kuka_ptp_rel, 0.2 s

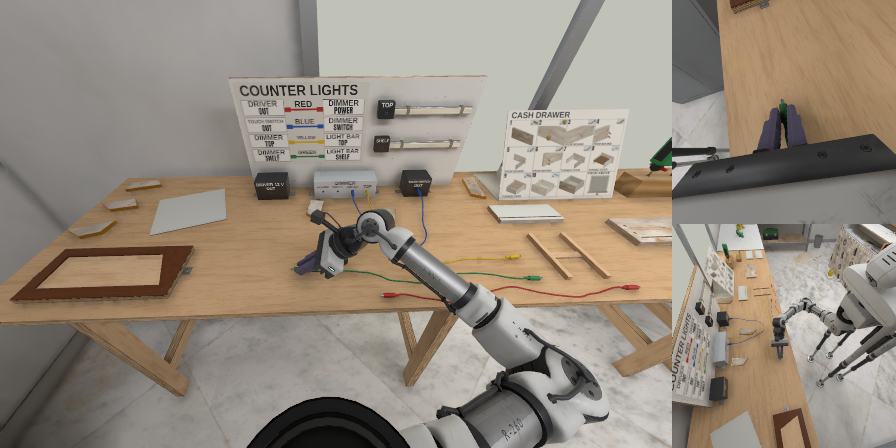R joints 78 74 -83 125 -70 66 -40, 643 51 34, 10 74 -67, 99 -14 0, 10. Torso joints 529. Base. Head -4 41. Camera 254 -6 509, 75 -5 -66, -7 -100 0

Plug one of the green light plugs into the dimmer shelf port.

PTP_REL {A1 1.61, A2 2.60, A3 2.08, A4 2.66, A5 -2.07, A6 -3.24, A7 8.83}
GRIP(0.1)
